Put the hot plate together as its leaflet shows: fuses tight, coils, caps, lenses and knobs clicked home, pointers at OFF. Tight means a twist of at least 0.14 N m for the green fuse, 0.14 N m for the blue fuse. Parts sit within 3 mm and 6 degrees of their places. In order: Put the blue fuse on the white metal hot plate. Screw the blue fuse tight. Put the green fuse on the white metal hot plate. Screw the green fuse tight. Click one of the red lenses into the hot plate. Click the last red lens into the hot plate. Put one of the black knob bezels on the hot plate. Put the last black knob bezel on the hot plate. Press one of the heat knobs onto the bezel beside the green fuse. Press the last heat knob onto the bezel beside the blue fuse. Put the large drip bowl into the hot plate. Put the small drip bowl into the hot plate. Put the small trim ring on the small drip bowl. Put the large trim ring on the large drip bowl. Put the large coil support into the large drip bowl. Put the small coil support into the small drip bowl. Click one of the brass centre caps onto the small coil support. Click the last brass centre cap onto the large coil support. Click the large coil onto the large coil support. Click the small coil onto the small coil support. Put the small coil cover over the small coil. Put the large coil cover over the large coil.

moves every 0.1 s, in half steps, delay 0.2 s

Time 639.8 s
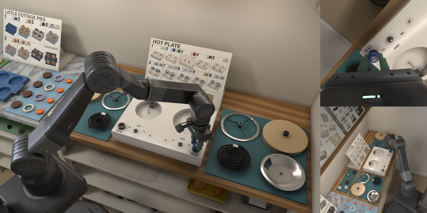C545 R535735423500600500454500589030e454632416

R496500502500500500514
R496500502500500500510
hold
R497498499
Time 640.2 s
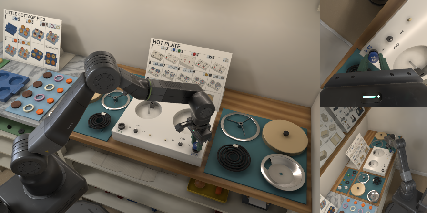C545 R535735423500600500454500589044e454632417

R497496499502474499500
R497496499502430499500
R497498499500400500500
R497498499499390498500
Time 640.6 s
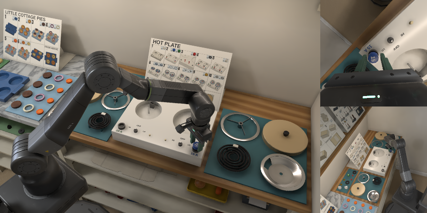C545 R535735423500600500428500569040e454632416

R498498501500388500500
R497496499500388500500
R497498499500388500500
R497498499500388500500
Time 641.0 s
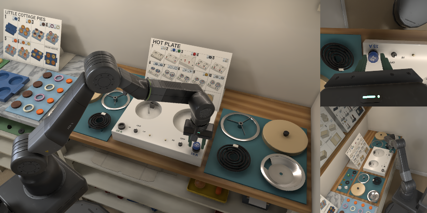C545 R535735423500600500400500504040e454632416

R498498501500388500500
R498498501500388500500
R497498499500388500500
R497498499500388500500
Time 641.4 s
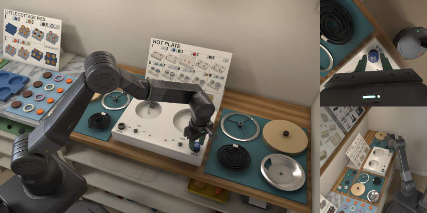C545 R536735423500600500429500429040e454632416

R497498499500388500500
R496498500500386500500
R496498500500386500500
R498498501500388500500
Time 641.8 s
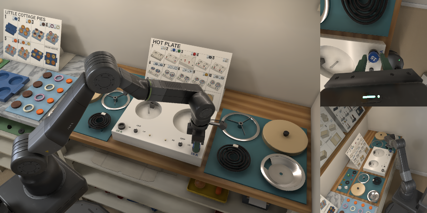C545 R535735423500600500516500401040e454632416

R498498501500388500500
R497498499500388500500
R497496499499388498500
R497498499499388498500
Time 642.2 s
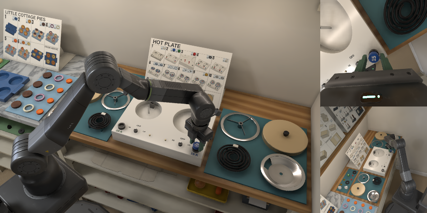C545 R535735423499600500577500436040e454632416

R498498501500388500500
R497498499500388500500
R497498499500388500500
R497498499500388500500
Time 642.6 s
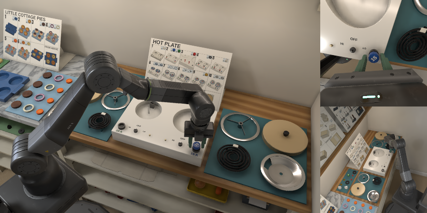C545 R536735423500600500597500524040e454632416

R498498501500388500500
R497498499500388500500
R496498500500398500500
R497498499500414500500
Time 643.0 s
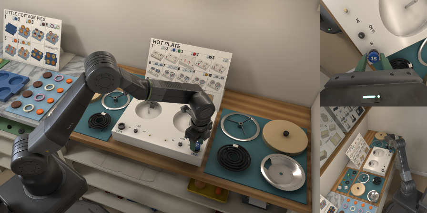C545 R535735423500600500548500588040e454632416

R498496501500440500500
R498498501500472500500
hold
R497498499
